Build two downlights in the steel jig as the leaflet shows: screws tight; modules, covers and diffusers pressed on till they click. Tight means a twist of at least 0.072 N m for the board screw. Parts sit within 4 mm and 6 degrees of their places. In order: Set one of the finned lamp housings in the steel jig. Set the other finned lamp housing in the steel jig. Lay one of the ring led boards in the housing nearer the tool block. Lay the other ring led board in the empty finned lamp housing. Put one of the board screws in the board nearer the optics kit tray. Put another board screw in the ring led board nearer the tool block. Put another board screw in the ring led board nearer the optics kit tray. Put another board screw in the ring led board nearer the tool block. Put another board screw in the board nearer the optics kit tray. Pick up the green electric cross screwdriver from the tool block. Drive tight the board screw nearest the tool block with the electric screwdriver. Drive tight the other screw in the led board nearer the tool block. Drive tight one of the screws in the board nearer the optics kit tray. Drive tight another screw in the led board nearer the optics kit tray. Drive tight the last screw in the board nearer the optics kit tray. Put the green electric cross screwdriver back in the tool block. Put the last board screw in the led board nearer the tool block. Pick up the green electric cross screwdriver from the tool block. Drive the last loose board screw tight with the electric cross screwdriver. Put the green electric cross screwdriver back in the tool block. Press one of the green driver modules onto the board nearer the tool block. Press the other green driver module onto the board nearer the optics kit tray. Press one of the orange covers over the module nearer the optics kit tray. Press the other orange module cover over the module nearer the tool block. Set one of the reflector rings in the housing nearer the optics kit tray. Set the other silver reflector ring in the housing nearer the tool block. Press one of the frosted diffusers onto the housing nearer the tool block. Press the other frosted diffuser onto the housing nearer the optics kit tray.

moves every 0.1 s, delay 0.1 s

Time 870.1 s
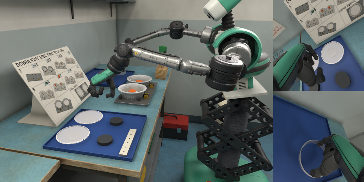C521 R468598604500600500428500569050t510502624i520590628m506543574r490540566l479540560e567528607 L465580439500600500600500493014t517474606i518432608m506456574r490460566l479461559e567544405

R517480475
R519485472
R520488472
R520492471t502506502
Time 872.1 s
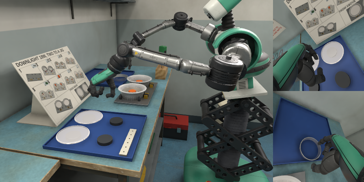C521 R482587584500600500428500569039t514516625i521596626m505544582r490540566l479539560e572515609 L465580439500600500600500493014t517474606i518432608m506456574r490460566l479461559e567544405

Rm500502504
Rm500502504
Rm500503504
Rm500505507
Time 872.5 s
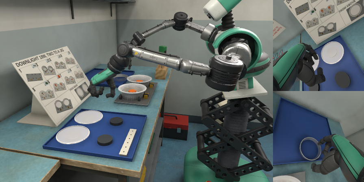C521 R482587584500600500428500569040t514516624i521596626m505547587r490540566l479540560e572515609 L465580439500600500600500493014t517474606i518432608m506456574r490460566l479461559e567544405

R497502502m500505507
R493505505m500506507
R491507507m500506507
R490508508m500507506
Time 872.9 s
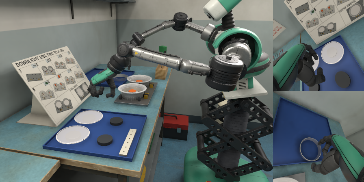C521 R481588585500600500428500569043t514516624i521596626m505552595r490540566l479539560e571516609 L465580439500600500600500493014t517474606i518432608m506456574r490460566l479461559e567544405

R490508509m500507506
R491507509m500508506
R491507508m500508506
R490507508m499509505
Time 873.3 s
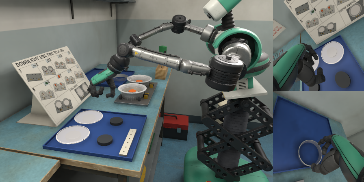C521 R477592588500600500428500569047t514516624i521596626m505561603r490540566l479539560e569520608 L465580439500600500600500493014t517474606i518432608m506456574r490460566l479461559e567544405

R491508507m499509505
R492506507m499509504
R495504505m500507504
Rm500505503
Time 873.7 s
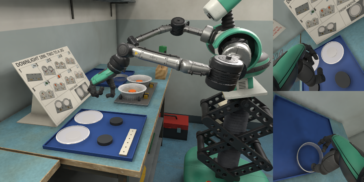C521 R473594591500600500428500569052t514517624i521596626m504571609r490540566l479540560e567523607 L465580439500600500600500493014t517474606i518432608m506456574r490460566l479461559e567544405

Rm500504503
Rm500503503
Rm500503503
Rm500503503
Rm500503503
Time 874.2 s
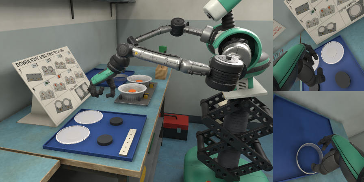C521 R472595592500600500428500569056t514517624i521596626m504578614r490540566l479539560e567524606 L465580439500600500600500493014t517474606i518432608m506456574r490460566l479461559e567544405

Rm500503503
Rm500503503
Rm500503503
Rm500503502
Rm500504502
Rm500504502
Rm500498503
Rm500502502
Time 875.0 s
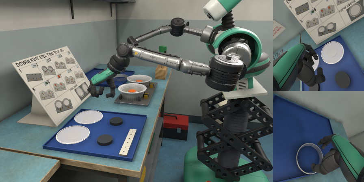C521 R472595592500600500428500569060t514516624i521596626m504587621r490540566l479539560e567524606 L465580439500600500600500493014t517474606i518432608m506456574r490460566l479461559e567544405

Rm500503502
Rm500506502
Rm500505502
Rm500503501
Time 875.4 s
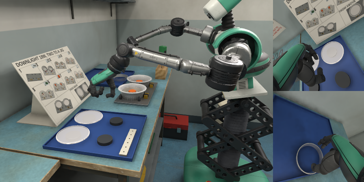C521 R472595592500600500428500569063t514516624i521596626m504592625r490540566l479540560e567524606 L465580439500600500600500493014t517474606i518432608m506456574r490460566l479461559e567544405

hold
hold
hold
hold
Rm500504500
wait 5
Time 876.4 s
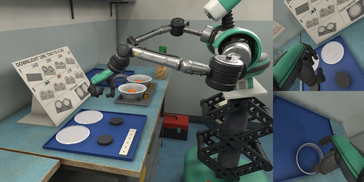C521 R472595592500600500428500569065t514516624i521596626m504597625r490540566l479539560e567524606 L465580439500600500600500493014t517474606i518432608m506456574r490460566l479461559e567544405

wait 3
R500506499
R500512499
R500515499
R500514500e499504498
R500512500e498503497
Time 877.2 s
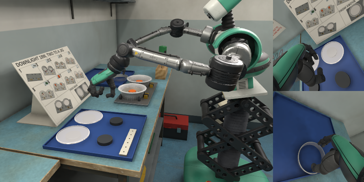C521 R472598592500600500428500569065t514516624i521596626m504597625r490540566l479539560e566526606 L465580439500600500600500493014t517474606i518432608m506456574r490460566l479461559e567544405

R501509499
R501505500
hold
hold
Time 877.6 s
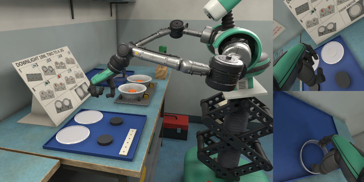C521 R472603591500600500428500569065t514516624i521596626m504597625r490540566l479539560e566527605 L465580439500600500600500493014t517474606i518432608m506456574r490460566l479461559e567544405

hold
R500501500
R500503500
R500504500
R500504500
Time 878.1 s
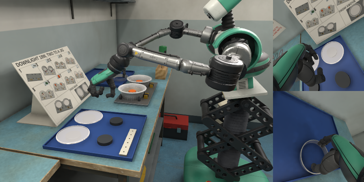C521 R472604592500600500428500569065t514516624i521596626m504597625r490540566l479539560e566527605 L465580439500600500600500493014t517474606i518432608m506456574r490460566l479461559e567544405

R500504500
R501504500
R501504500e500507503
R500504500e500508503
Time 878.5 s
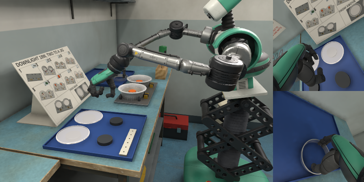C521 R472606592500600500428500569065t514516624i521596626m504597625r490540566l479539560e566529605 L465580439500600500600500493014t517474606i518432608m506456574r490460566l479461559e567544405

R500504501e500506502
hold
hold
hold
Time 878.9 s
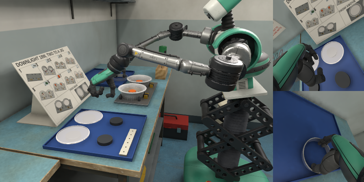C521 R472607592500600500428500569065t514516624i521596626m504597625r490540566l479539560e566531606 L465580439500600500600500493014t517474606i518432608m506456574r490460566l479461559e567544405

hold
R499500501
R497500502
R497499503
R497499503
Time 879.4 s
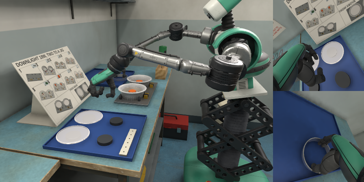C521 R472607592500600500428500569065t514516624i521596626m504597625r490540566l479539560e565531606 L465580439500600500600500493014t517474606i518432608m506456574r490460566l479461559e567544405

hold
hold
hold
Rt498484500
hold
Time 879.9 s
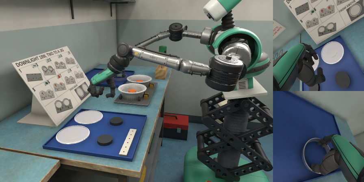C521 R471607593500600500428500569065t514516624i521596626m504597625r490540566l479540560e565532605 L465580439500600500600500493014t517474606i518432608m506456574r490460566l479461559e567544405

Rt498484499
Rt499483498m500505500
Rt499481497m500509499
Rt501480497i501502499m499513499
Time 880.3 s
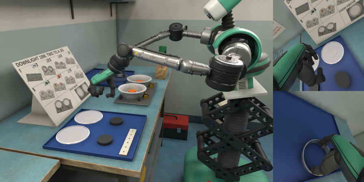C521 R471607593500600500428500569071t511508625i521594626m504592626r490540566l479539560e565532605 L465580439500600500600500493014t517474606i518432608m506456574r490460566l479461559e567544405

Rt502479497i501504498
Rt503480497i501507498
Rt503483498i501510498
hold
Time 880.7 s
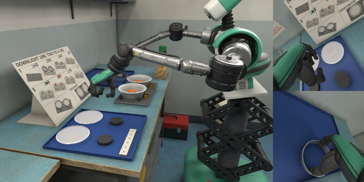C521 R471606593499600501428499569072t512506625i521593625m504592626r490540566l479539560e565531605 L465580439500600500600500493014t517474606i518432608m506456574r490460566l479461559e567544405

hold
Rt503493498i500502500m499507499
Rt504496498i500501501m499510499
Rt505498498i500500501m499512498
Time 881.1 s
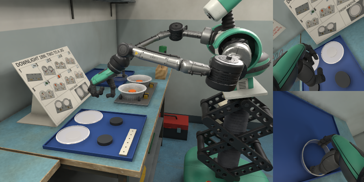C521 R471606593499600501428499569072t514508626i521595625m504594626r490540566l479539560e565531605 L465580439500600500600500493014t517474606i518432608m506456574r490460566l479461559e567544405

R500501501m499513499
R500499501t502491500m499513498
R500498500t500482499m499511499
R501497500
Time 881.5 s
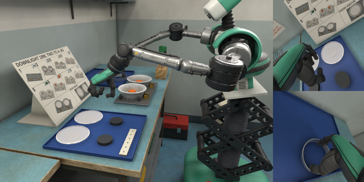C521 R471606593500600500428499569070t518512624i521595626m504599625r490540566l479540560e565531605 L465580439500600500600500493014t517474606i518432608m506456574r490460566l479461559e567544405

R501497500
Rt499484499m500499500
Rt499484498i500501499m501500500
R500499500t498484498m501502500
